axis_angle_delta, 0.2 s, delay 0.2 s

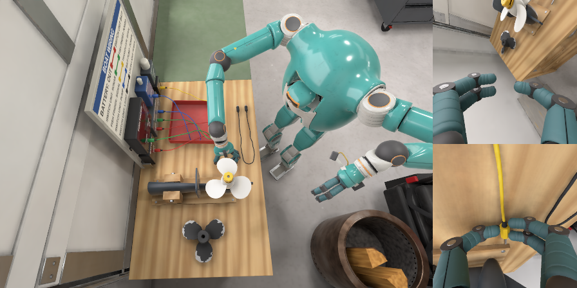R 531 27 3, -2 40 -92, -94 30 15, 12, tips 0 -16 129, 12 13 130, -12 13 131. L 436 345 331, 78 -10 -62, -63 -7 -78, 26, tips 0 23 129, 12 -21 130, -12 -21 131. Base. Camera 766 306 1063, -21 -34 -92, -84 55 -1

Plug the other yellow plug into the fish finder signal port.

right position: 0.0 -0.1 -0.2; gripper: 0.0; thumb: 0.0 1.2 -0.7; index: 0.0 -1.0 -0.4; middle: 0.0 -1.0 -0.6
left position: 0.0 0.0 0.0; thumb: 0.0 0.0 0.0; index: 0.0 0.0 0.0; middle: 0.0 0.0 0.0
base: 0.0 0.0 0.0
